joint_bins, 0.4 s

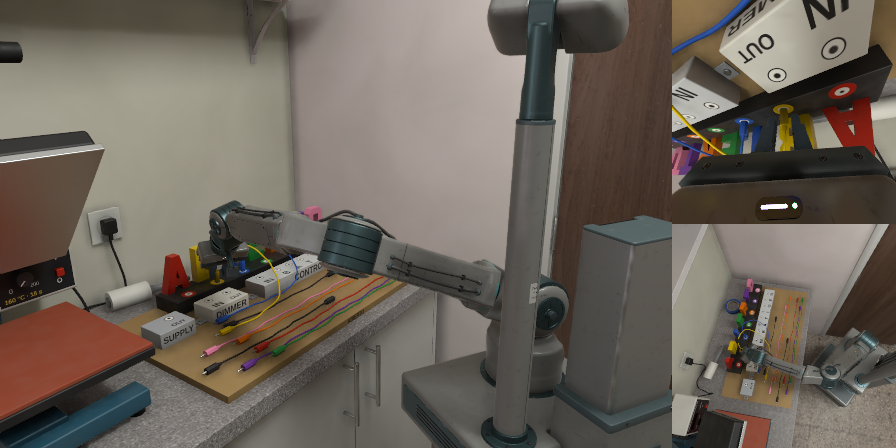R joints 94 -66 105 71 51 46 18, 586 507 87, 64 6 -77, -10 100 0, 20. Torso joints 490. Base. Camera -652 690 568, 89 -36 -29, -38 -92 -2

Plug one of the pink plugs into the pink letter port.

104 148 110 136 111 177 150 47 128 128 128 128
